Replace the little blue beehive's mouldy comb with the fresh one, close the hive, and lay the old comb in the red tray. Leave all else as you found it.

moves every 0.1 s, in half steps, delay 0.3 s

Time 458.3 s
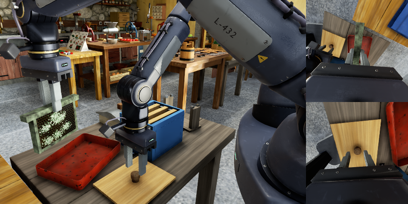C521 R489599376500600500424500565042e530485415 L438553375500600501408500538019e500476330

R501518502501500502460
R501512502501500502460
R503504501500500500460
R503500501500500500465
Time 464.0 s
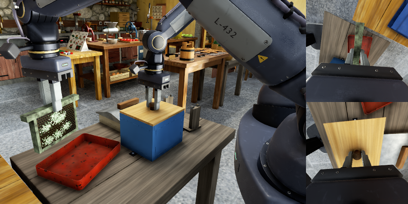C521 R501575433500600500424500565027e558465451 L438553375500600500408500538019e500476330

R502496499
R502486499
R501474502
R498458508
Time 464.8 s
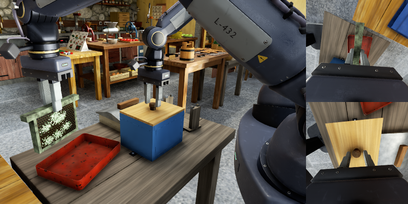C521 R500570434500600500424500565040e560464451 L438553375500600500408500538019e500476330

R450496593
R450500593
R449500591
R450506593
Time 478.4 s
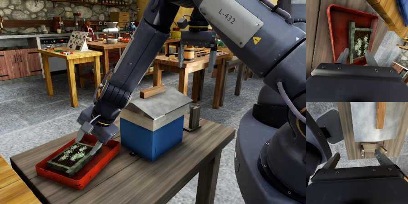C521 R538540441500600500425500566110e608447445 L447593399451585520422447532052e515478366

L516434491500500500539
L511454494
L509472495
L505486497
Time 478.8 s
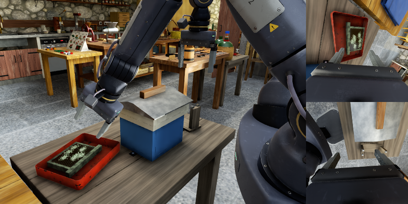C521 R538540441500600500425500566110e608447445 L452575397451585520422447532086e520465354

hold
hold
hold
hold
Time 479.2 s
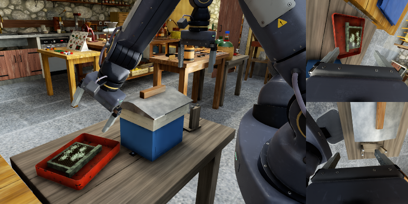C521 R537540441500600500425500566110e608447445 L453568397451585520422447532110e522461348

hold
hold
hold
hold
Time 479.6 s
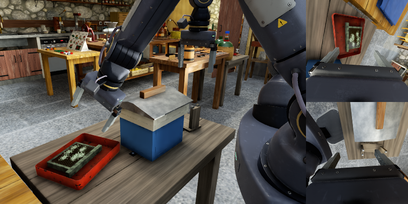C521 R537540441500600500425500566110e608447445 L453568397451585520422447532110e522461348

hold
hold
hold
hold
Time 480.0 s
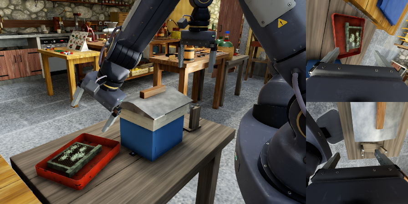C521 R538540441500600500425500566110e608447445 L453568397451585520422447532110e522461348

done
